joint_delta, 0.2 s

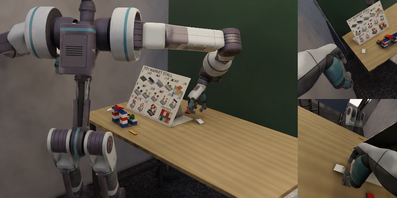R joints 95 66 -112 84 119 -80 -122, 503 -497 55, -8 -10 -99, -67 74 -2, 18, tips 24 31 133, 25 85 135, 9 55 93. L joints 45 72 -34 117 88 -60 -12, 560 315 241, -11 -6 -99, -68 73 3, 23, tips 24 -28 133, 25 -88 135, 8 -55 93. Torso joints 524. Base. Camera -1552 -538 826, 94 15 -32, 16 -99 0

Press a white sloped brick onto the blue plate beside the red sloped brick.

R485499501496498512492493t499505500i500495500m500500500 L500500500500500500500501t500500500i500500500m500500500 B500500500
